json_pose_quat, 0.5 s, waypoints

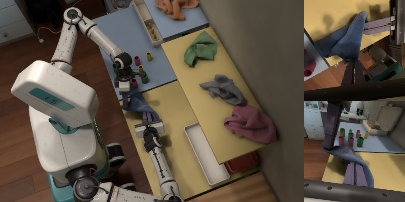R 372 119 69, 14 87 -47, 99 -16 0, 4. L 288 172 105, -22 -30 -93, -22 -91 34, 4. Base. Camera 267 -600 1515, 9 46 -88, 93 -35 -9
{"right": {"position": [0.372, 0.119, 0.069], "rotation": [0.334, -0.653, -0.556, -0.392], "gripper": 0.004}, "left": {"position": [0.288, 0.172, 0.105], "rotation": [0.165, 0.974, -0.130, -0.089], "gripper": 0.004}, "base": [0.000, 0.000, 0.000]}

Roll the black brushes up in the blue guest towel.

{"right": {"position": [0.372, 0.119, 0.066], "rotation": [0.334, -0.653, -0.555, -0.392], "gripper": 0.006}, "left": {"position": [0.288, 0.172, 0.078], "rotation": [0.164, 0.973, -0.134, -0.090], "gripper": 0.000}}
